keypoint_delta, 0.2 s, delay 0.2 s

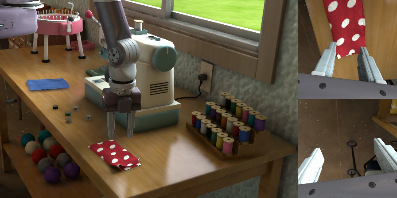R -368 290 776, 0 100 0, 75 0 66, 94. L -58 461 982, -2 100 3, 96 1 26, 41. Camera 1299, 1 35 94, 100 -4 0

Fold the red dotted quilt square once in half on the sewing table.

R500500500 L533527500493499477519500510
